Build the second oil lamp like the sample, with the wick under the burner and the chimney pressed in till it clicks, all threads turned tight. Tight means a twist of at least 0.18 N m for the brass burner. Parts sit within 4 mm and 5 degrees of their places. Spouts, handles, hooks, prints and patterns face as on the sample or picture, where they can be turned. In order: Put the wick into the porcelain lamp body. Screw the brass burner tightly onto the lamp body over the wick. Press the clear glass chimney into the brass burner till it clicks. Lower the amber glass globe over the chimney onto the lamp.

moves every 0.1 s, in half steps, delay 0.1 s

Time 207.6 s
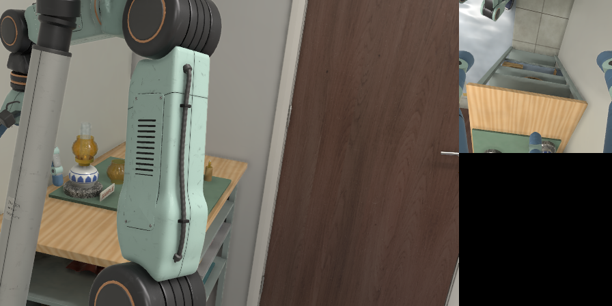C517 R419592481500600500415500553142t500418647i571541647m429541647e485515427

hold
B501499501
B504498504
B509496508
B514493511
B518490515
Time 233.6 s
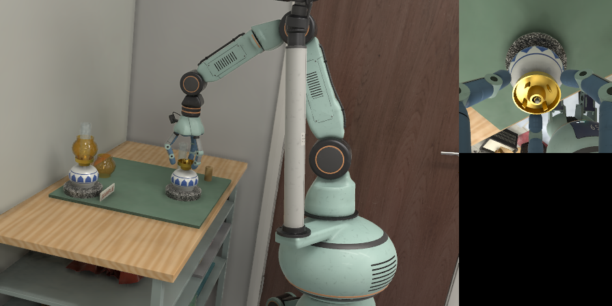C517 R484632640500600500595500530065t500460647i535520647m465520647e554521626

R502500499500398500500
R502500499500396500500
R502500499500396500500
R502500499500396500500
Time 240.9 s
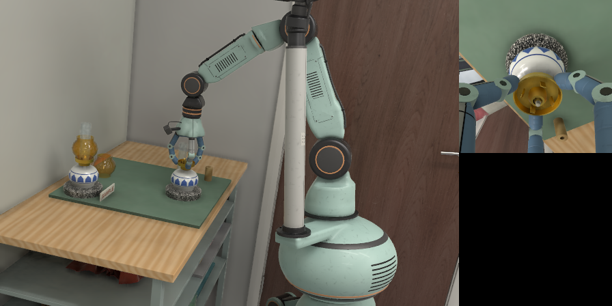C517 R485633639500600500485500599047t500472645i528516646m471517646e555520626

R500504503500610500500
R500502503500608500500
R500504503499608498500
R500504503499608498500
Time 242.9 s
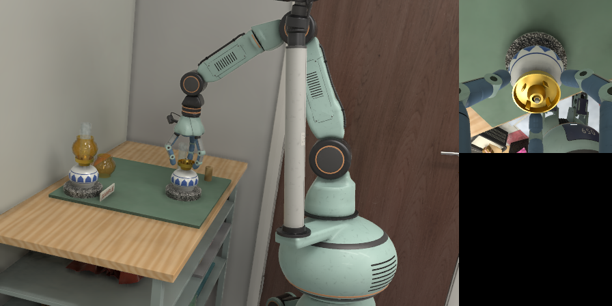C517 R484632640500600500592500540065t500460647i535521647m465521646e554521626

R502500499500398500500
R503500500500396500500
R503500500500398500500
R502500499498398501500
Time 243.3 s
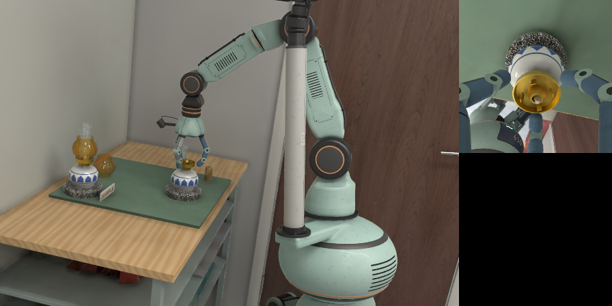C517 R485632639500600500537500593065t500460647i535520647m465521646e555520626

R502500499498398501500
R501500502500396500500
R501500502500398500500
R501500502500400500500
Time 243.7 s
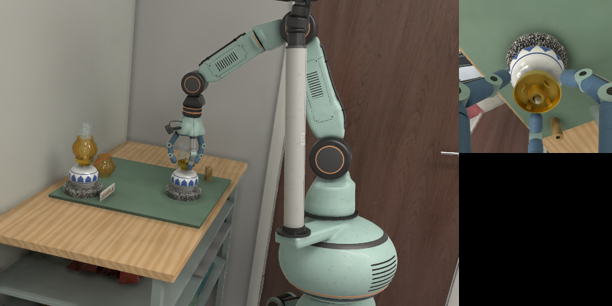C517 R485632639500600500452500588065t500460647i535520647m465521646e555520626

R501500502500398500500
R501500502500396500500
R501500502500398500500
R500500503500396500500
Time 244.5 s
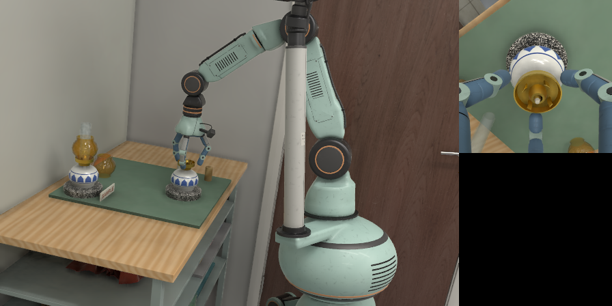C517 R485632640500600500408500461065t500460647i535520647m465521646e555520626

R498500501500398500500
R498500501500398500500
R498500501500398500500
R497500500500398500500
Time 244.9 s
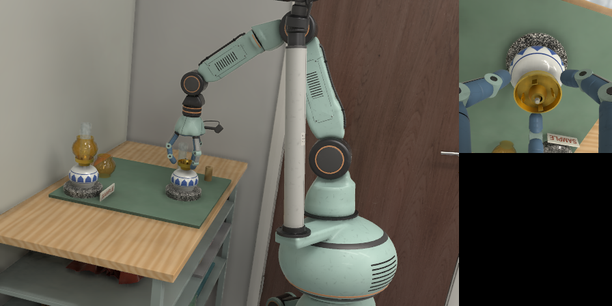C517 R485632640500600500470500405065t500460647i535520647m465521646e555521626

R499500498500396500500
R499500498500398500500
R499500498498398501500
R499500498498398501500
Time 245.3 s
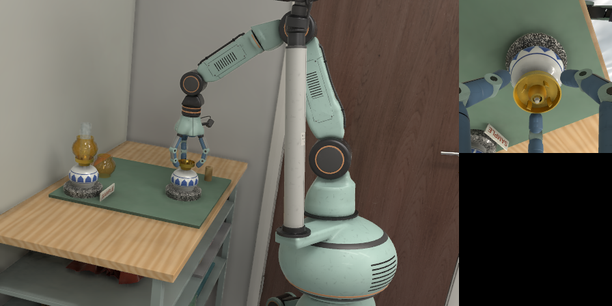C517 R485632640500600500538500407065t500460647i535520647m465521646e554521626

R500500500501406502500
R500500500501420502500
R499500498500446500500t500505500i495497500m504497501
R499500498500476500500
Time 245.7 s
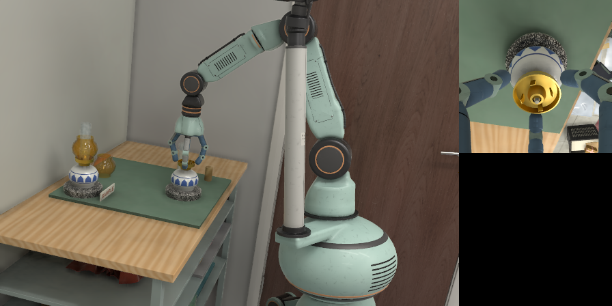C517 R484632640500600500589500454065t500460647i535520647m465521646e555521626

R500500500t500505500i495497500m504497500
Rt500505500i495497500m505497500
Rt500505500i495497500m505497500
Rt500505500i500500499m501500500
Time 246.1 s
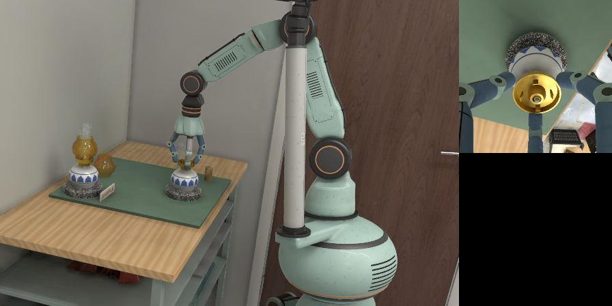C517 R484632640500600500593500464054t500466647i530518647m469518647e554521626

Rt500501500i497498499m502499499
R500502500t500513495i481489492m519489492
Rt500525488i466480482m534480482
R500504500t500534482i458476471m542476472
Ri458477472
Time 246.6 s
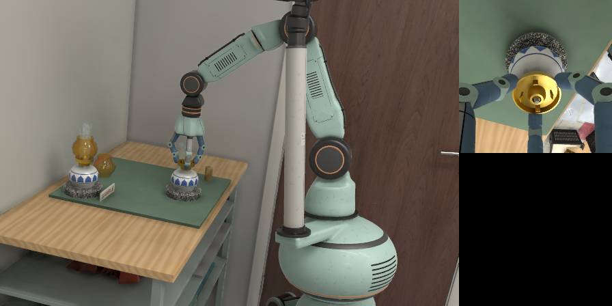C517 R484632640500600500593500463049t500470646i529516646m471516646e554521626

R500504500t500532484
hold
Rt500531484
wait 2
R500504500500516500500
R500504500500544500500
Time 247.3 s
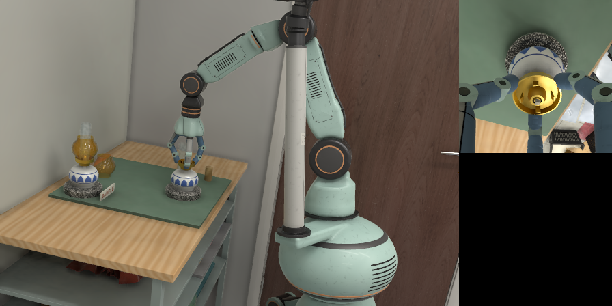C517 R484633640500600500592500462047t500471646i528516646m471516646e554521626

R501506502500572500500
R501506502500594500500
R501506502500604500500
R501506502500608500500i459478474m542478473
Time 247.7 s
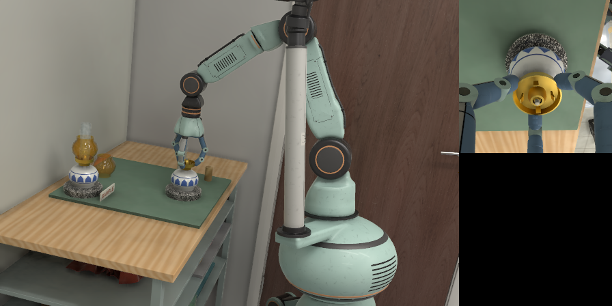C517 R484633640500600500565500424047t500471645i528516646m471516646e554521626

R503506500500612500500
R503506500500608500500
R502506499500610500500
R502506499500610500500
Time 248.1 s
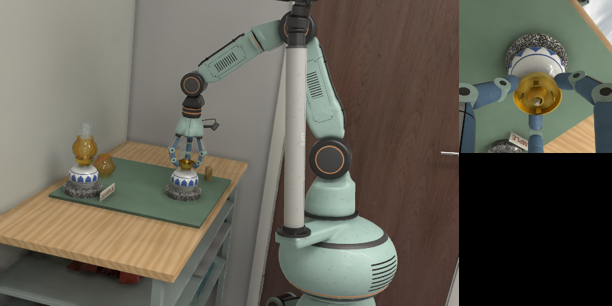C517 R485633640500600500489500401047t500471645i528516646m471517646e554521626

R502506499500608500500
R502506499500610500500
R500506500502610499500
R499506498502610499500
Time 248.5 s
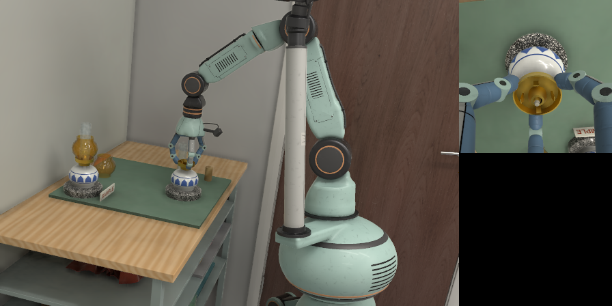C517 R485633640500600500419500441047t500471645i528516646m472517646e555520626

R499506498500610500500i458479473
R500506500500608500500
R499506498500612500500
R499506498500610497500
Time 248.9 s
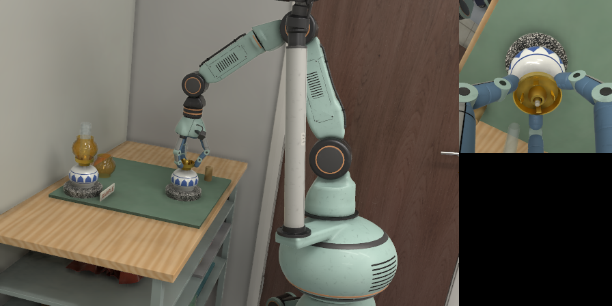C517 R485633639500600500402500519047t500471645i528516646m472517646e555520626

R498506501499608498500
R498506501500610500500
R498506501502608499500
R498506501499610498500
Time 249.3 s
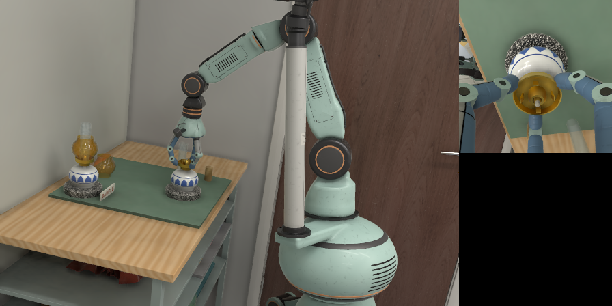C517 R485633639499600500447500585047t500471645i528516646m472517646e555520626

R498506501499608498500
R498506501499608498500
R498506501500608500500
R500506503500610500500
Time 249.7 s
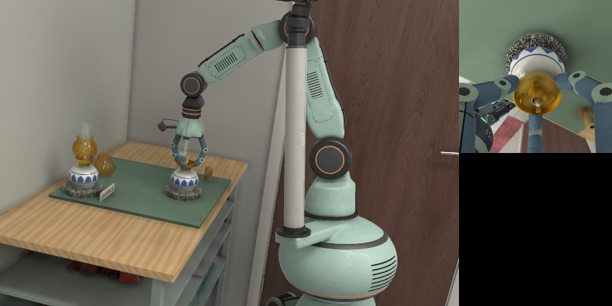C517 R485633639500600500526500597047t500471645i528516646m471517646e554521626

R500506503499610498500
R500506503499610498500
R500506503499602498500i458480474m542478473
R501506502500584500500
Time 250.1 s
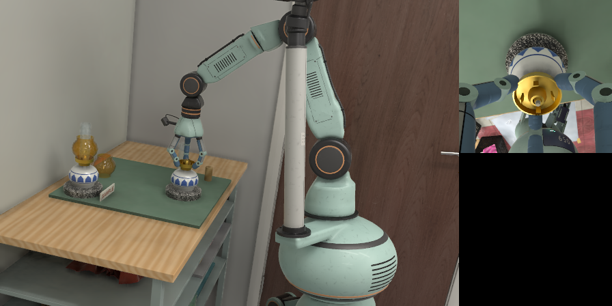C517 R484633639500600500589500547047t500471645i528516646m471517646e554521626

R501506502500558500500
R501506502500526500500
R500500500500498500500
hold
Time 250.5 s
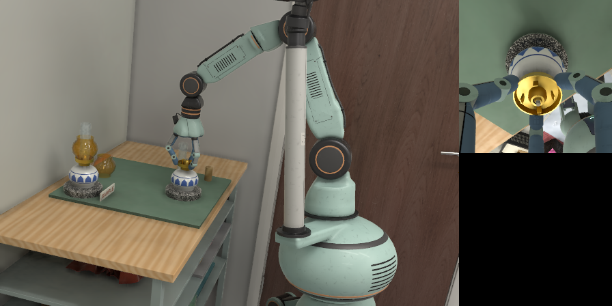C517 R484633640500600501600500505047t500471645i528516646m472518646e554521626

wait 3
Rt500528486i461480477m539480477
Rt500513495i480491493m519490493
Rt500499500i500500501m500500501
Rt500498500i502501500m498501500
Rt500496500i503502500m497502500
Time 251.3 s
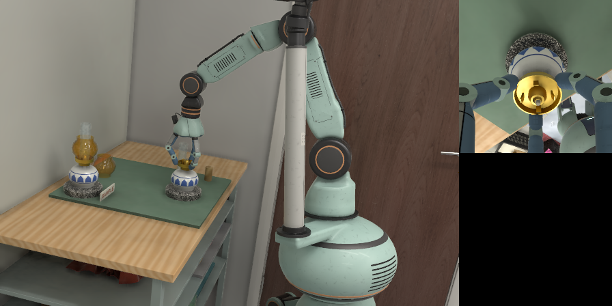C517 R484633640500600501600500509051t500469646i530517647m470518647e554521626

Rt500492500i505503499m495503499
Rt500491501i505504500m494503500
Rt500494501i503502500m497501500
hold
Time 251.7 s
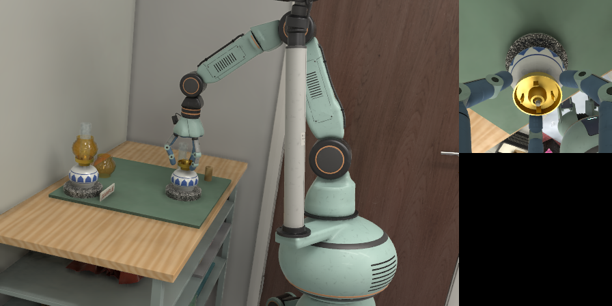C517 R484633640500600500600500509064t500461646i534520646m465521646e554521626

R500500500500492500500
R500498500500480500500
R500498500500460500500
R499498498500438500500
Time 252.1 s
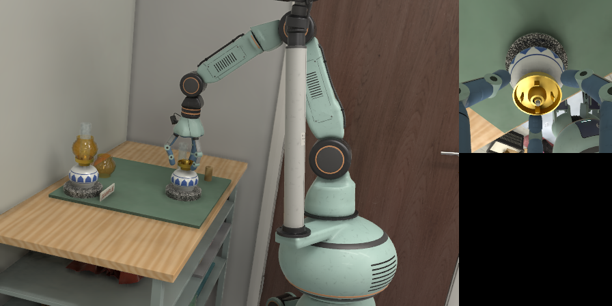C517 R484633640500600500597500525065t500460647i535521646m465520646e554521626

R500500497500424500500
R502500499500422500500
R502500499500432500500
R502500499500444500500
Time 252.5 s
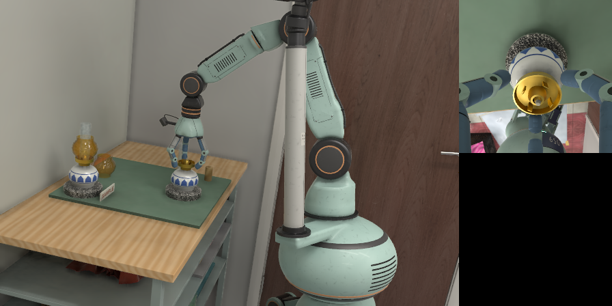C517 R484633639500600500569500573065t500460647i535521646m465520646e554521626

R500500500500464500500
R500500500
hold
R500500500500500500500t500502500i498499500m502499500
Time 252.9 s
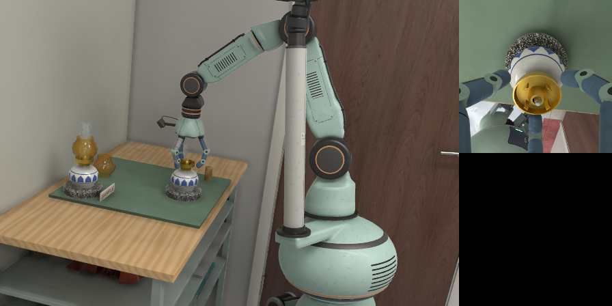C517 R484633639500600500556500583065t500460647i535521646m465520646e554521626

Rt500505500i496497500m504498500
Rt500505500m504498500
Rt500505500i496497500m504498500
Rt500505500i496498500m504498500
Rt500505500i496498500m504498500
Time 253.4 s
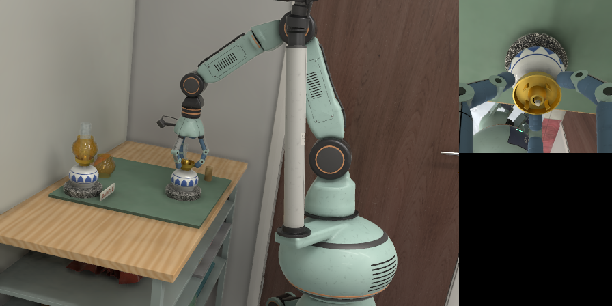C517 R484633639500600500556500583055t500466647i531518646m469518646e554521626

Rt500505500i500501500m499500500
Rt500502499i498499499m502499499
Rt500515494i480489492m520489492
Rt500526488i466480482m535480482
Rt500533483i459476473m541476474
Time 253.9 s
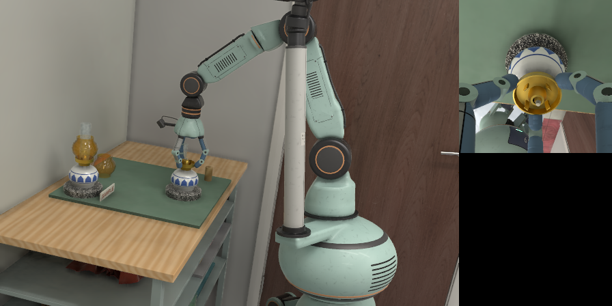C517 R484633639500600500556500583049t500470646i529517646m470517646e554521626

Ri460477474m541478474
hold
hold
Rt500531484
hold
R500496500
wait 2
R500498500
R500506500
R500514500498502501500
R500518500500504500500
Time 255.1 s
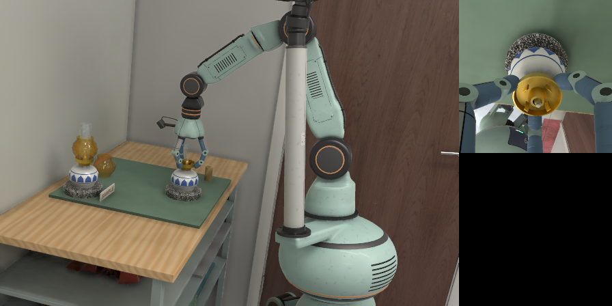C517 R484633639499600500557500582047t500472645i528516646m471516645e554521626

R501516502500508500500
R500512500499512498500i461478475m539478476
R500512500499514498500
R500512500500516500500
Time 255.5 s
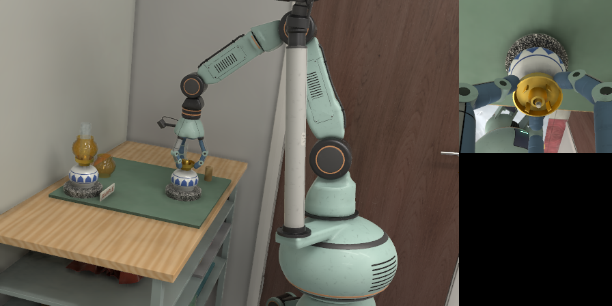C517 R484634639499600500562500578047t500472645i529515645m472518645e554521626

R501512502500518500500
R500512503499518498500i459481475m537475476
R498512501499516498500
R498512501500512500500
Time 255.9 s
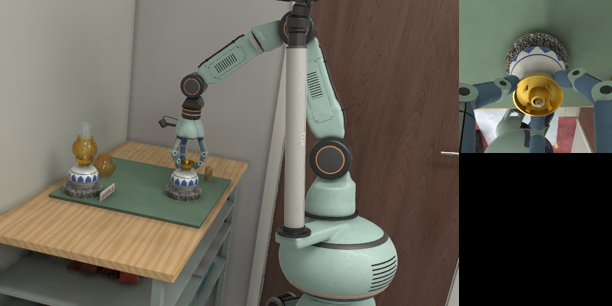C517 R484634639499600500571500570047t500472645i530513645m473519645e554521626

R500512503500510500500i458483475m535474476
R500512503499508498500
R498514501499508498500
R498500501500500500500
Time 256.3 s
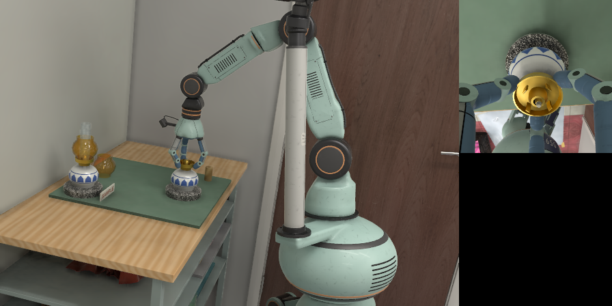C517 R484634639499600500575500566047t500472645i530514645m473518645e554521626

hold
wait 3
Rt500524489i467484483m529480484
R500498500t500509497i488494496m511493496
R500482500t500499500i501500500m499500500
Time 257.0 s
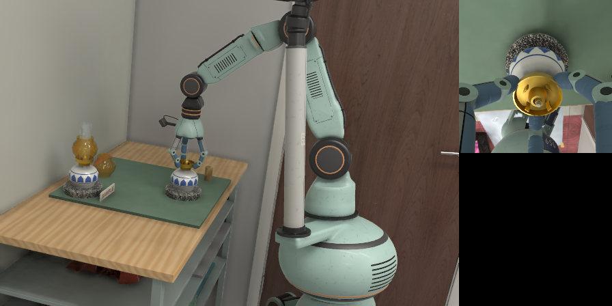C517 R484633639499600501574500567047t500471645i529515646m472517645e554521626

R500464503
R499458518m501499500
R498464537t500499500i498499500
R492476562t500497501i499501501
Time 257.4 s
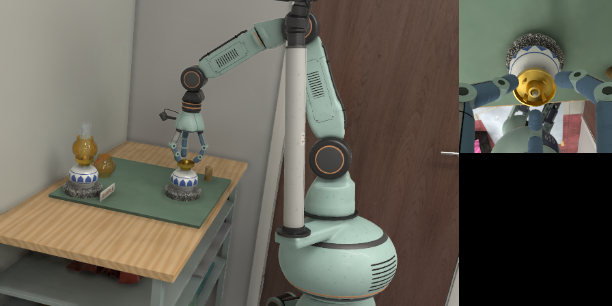C517 R484627641499600500574500567050t500470645i530516646m470517645e557520626

R490482581m500500501
R491488590t500498501
R493490592t500498500i500501500
R490492591t500499500
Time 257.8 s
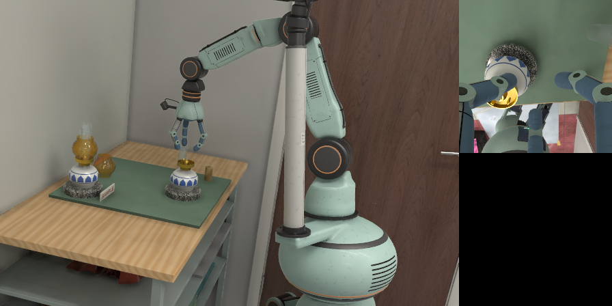C517 R482623657499600500574501567051t500467646i529516647m471517646e555521630

R490494591t500499500
R490498591502500499500
R491500586
R494506568
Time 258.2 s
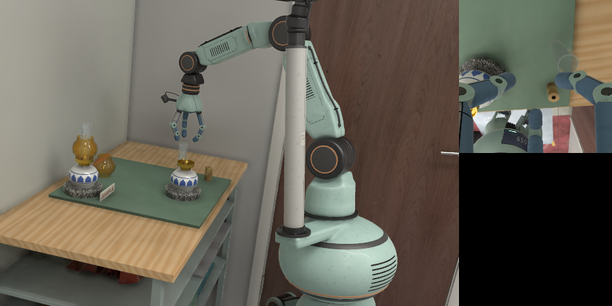C517 R480621678500600500574500567052t500466646i529517647m471517647e549526637

R496510546500500500500
R497506522
R501502507
hold
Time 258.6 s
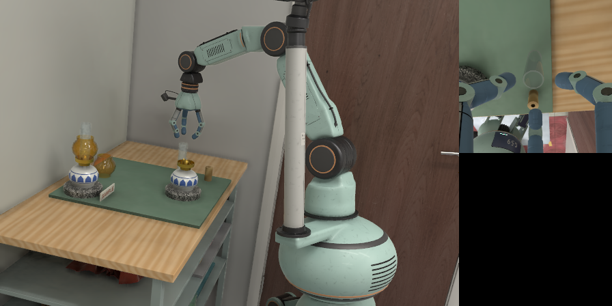C517 R479623688500600499574500567052t500466646i529517647m471517647e546530642

R500500500
hold
hold
R499502498
hold
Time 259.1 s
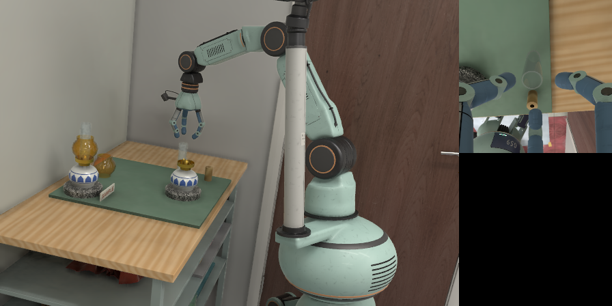C517 R479623689500600500574500567052t500466646i529517647m471517647e546530642

hold
hold
R498524497t500502499i497498499m503498499
R495550494t500507498i491494497m509495497
R496570495t500503500i496498499m504498499
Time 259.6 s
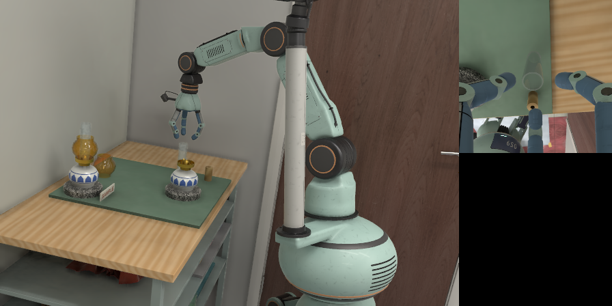C517 R479625688500600500574500567051t500466646i529517646m471517646e545531643

R499578498t500507498i491495497m509495497
R502584499t500497502i505503502m495503502
R501578502t500496501i505503502
R500564500
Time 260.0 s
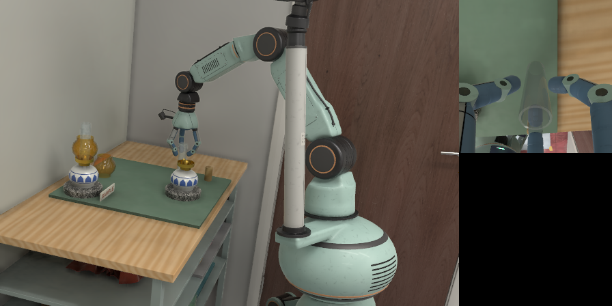C517 R478642688500600500574500567036t500472645i522513644m478513644e540536646

R502548499
R502526499
hold
hold
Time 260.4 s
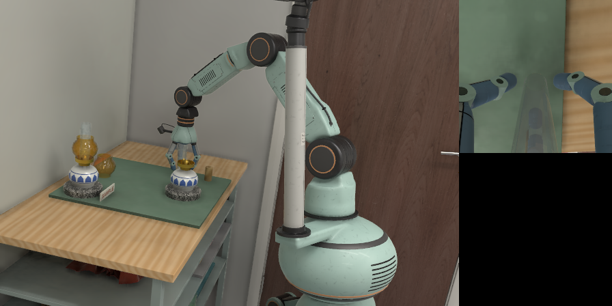C517 R478653688500600500574500567049t500467646i528516647m472516647e537540648

Rt500504500i496498500m504497500
hold
Rt500504500i496497500m505497500
Rt500504500i496497500m505498500
